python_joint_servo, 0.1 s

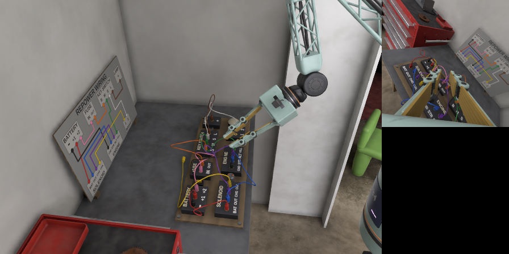R joints 47 57 145 -58 -66 -54, 585 -211 235, 77 31 -56, 59 -68 43, 29. Torso joints 332. Base. Camera 528 738 1027, 17 -77 -61, -98 -18 -6
arm.servo_j([0.818, 0.992, 2.535, -1.012, -1.149, -0.938])
arm.gripper.move(0.029)
torso.move(0.332)
base.move(0.000, 0.000, 0.000)

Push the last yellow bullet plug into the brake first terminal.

arm.servo_j([0.712, 0.873, 2.507, -0.959, -0.947, -0.977])
